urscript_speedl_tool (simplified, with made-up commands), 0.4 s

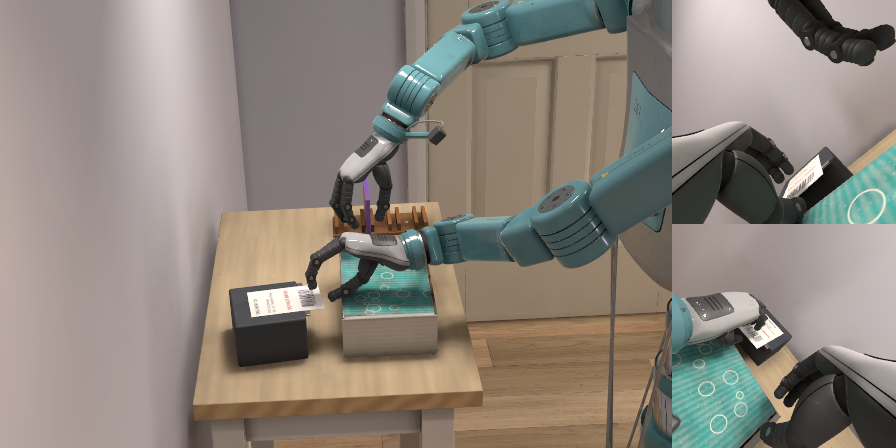R 13 840 1668, 4 100 -5, -93 2 -36, 30, tips 15 24 124, 21 69 126, 4 70 125. L -57 887 1524, -70 71 -12, 70 71 12, 28, tips 15 -26 124, 21 -69 125, 4 -69 125. Base. Camera 1798, -2 45 89, 100 4 0

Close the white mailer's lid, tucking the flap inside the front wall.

right: speedl(in_tool([0.000, 0.000, 0.000, 0.00, 0.00, 0.00]), a=5)
right: rq_move(174)
right: set_thumb([0.000, 0.000, 0.000])
right: set_index([0.000, 0.000, 0.000])
right: set_middle([0.000, 0.000, 0.000])
left: speedl(in_tool([0.000, -0.019, 0.034, 0.00, 0.00, 0.00]), a=5)
left: rq_move(205)
left: set_thumb([0.001, -0.008, 0.001])
left: set_index([0.000, 0.014, 0.000])
left: set_middle([0.000, 0.015, 0.000])
set_base([0.000, 0.000, 0.000])
